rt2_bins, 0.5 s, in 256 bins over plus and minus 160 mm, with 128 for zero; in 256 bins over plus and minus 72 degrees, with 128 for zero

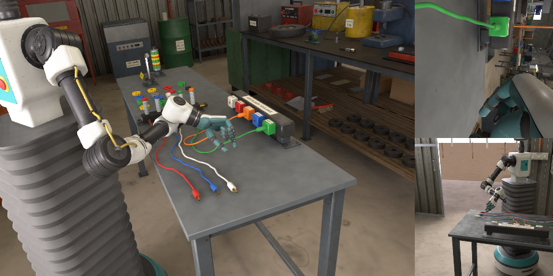R 319 -516 960, -17 -73 -66, 97 -23 0, 14, tips 15 27 125, 15 67 125, 6 43 74, -10 40 66, -21 39 59. Base. Camera -476 -1048 1474, 70 55 -44, 58 -81 -9

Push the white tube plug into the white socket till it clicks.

0 70 96 109 127 128 98 219 128 128 128 128 128 128 128 128 128 128 128 128 128 128 128 128 128 128
